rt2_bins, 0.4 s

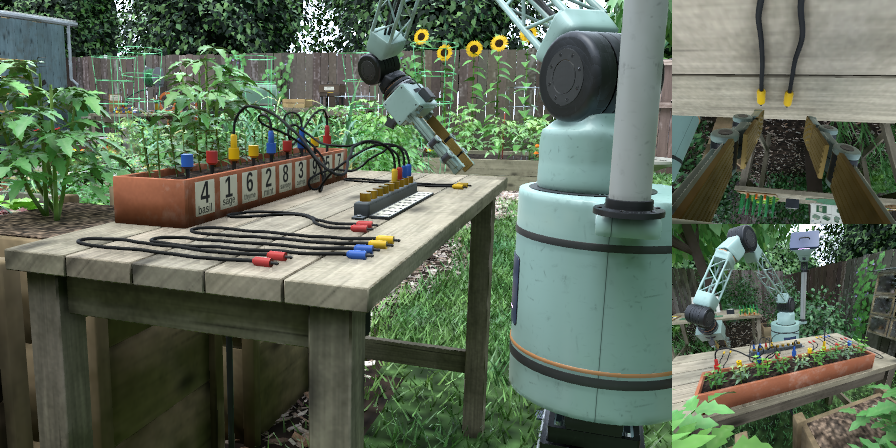R 358 -571 65, -69 12 -72, -18 -98 1, 57. Camera 20 1204 228, 35 -92 -18, -93 -36 1

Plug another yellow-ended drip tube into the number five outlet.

0 128 128 127 130 129 126 172
